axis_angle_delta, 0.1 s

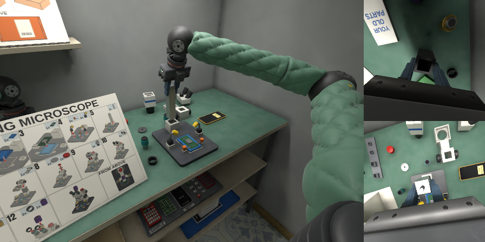R 718 -402 1028, 34 0 -94, 0 -100 0, 30. L 902 117 880, 0 0 -100, 84 -54 0, 43. Base. Camera 136 -54 1296, 70 -49 -52, -57 -82 0

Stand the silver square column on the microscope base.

right position: -0.3 -0.3 -0.8; rotation: -0.04 0.95 -0.32 0.1; gripper: 2.1
left position: 0.1 0.0 0.0; rotation: -0.49 -0.87 0.00 0.1; gripper: 3.5
base: 0.0 0.0 0.0
